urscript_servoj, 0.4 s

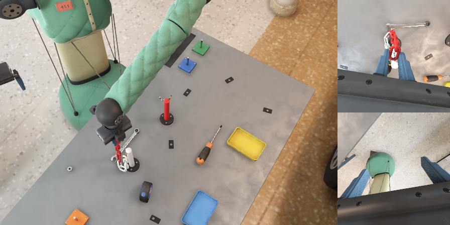R joints -6 124 21 129 124 -78 44, 526 -369 335, 0 0 -100, 0 -100 0, 110. L joints 116 14 -116 90 -64 72 78, 791 -87 189, 1 0 -100, -20 98 0, 20. Torso joints 618. Base. Camera 1349 -173 1397, -42 22 -88, 45 89 1
servoj([-0.1081, 2.1677, 0.3685, 2.2507, 2.1695, -1.3688, 0.7643]) # right
rq_move(0) # right
servoj([2.0230, 0.2518, -2.0209, 1.5781, -1.1244, 1.2607, 1.3588]) # left
rq_move(209) # left
set_torso([0.618])
set_base([0.000, 0.000, 0.0000])

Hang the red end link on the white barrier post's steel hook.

servoj([2.0150, 0.2520, -2.0325, 1.5654, -1.1264, 1.2547, 1.3872]) # left
rq_move(255) # left
